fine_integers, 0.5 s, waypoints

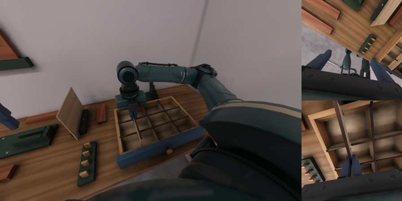R 384 -188 101, 0 0 -100, -31 -95 0, 5. L 387 149 271, 0 0 -100, 0 -100 0, 110. Base. Camera 96 -54 440, 61 -49 -62, -63 -78 0
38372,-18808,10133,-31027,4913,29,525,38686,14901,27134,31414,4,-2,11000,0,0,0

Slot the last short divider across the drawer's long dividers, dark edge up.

38354,-18846,7429,-31029,4917,28,26,38687,14909,27110,31414,3,-1,11000,2,0,0
